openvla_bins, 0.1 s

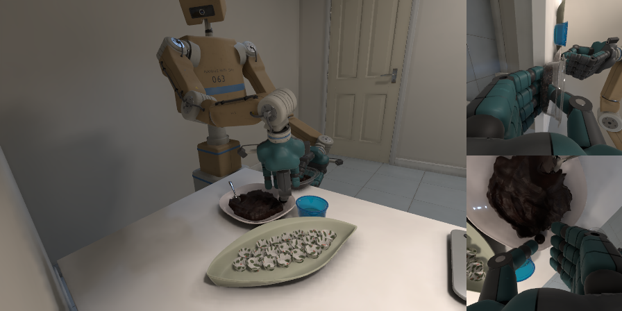R 151 97 708, 17 81 57, 5 -58 81, 25, tips 0 -27 180, 43 24 183, 14 24 183, -14 24 183, -43 24 183. L 261 85 903, -58 49 -65, -20 -86 -47, 0, tips 0 12 180, 43 -10 184, 14 -10 184, -14 -10 184, -43 -10 184. Camera 403, -8 -94 -33

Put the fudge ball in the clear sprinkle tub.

128 133 129 128 128 128 42 128 128 128 128 128 128 128 128 128 128 128 128 128 128 128 128 128 128 128 128 128 1 128 128 128 128 128 128 128 128 128 128 128 128 128 128 128
